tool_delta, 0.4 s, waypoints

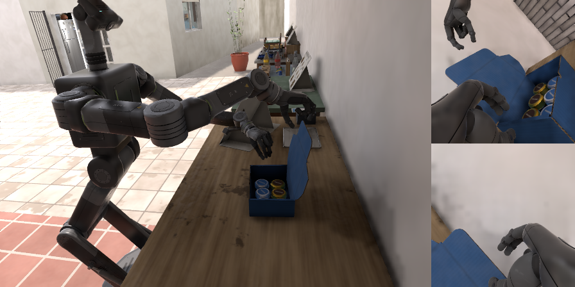R 255 343 875, 33 94 7, 92 -34 21, 44, tips 15 17 125, 24 76 125, 6 76 125, -10 40 66, -21 39 60. L 163 557 1046, 31 80 -51, -31 59 74, 30, tips 15 -25 124, 23 -69 125, 6 -69 125, -10 -40 66, -21 -39 59. Base. Camera 664, -3 42 91, 100 8 0

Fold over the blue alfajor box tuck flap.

R497505536504501500494t500502500i500498500m500498500r499500500l501499499 L501509522500500500501t500501500i500501500m500501500r500500501l499500499 B500500500
